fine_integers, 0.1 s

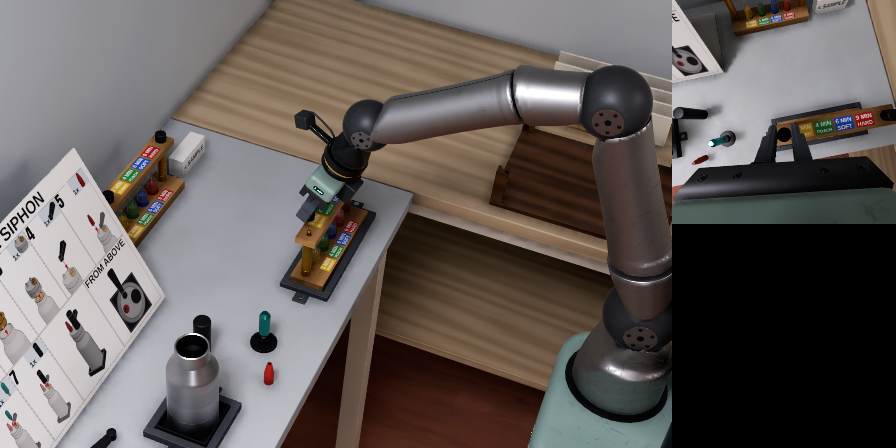R 585 11 159, 39 -4 -92, -11 -99 0, 19. Camera 126 1301 1354, 23 -71 -67, -93 -37 8
58519,1061,15912,30514,-1762,6218,1898

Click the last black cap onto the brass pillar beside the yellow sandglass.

57981,1457,14937,30686,-621,6284,0
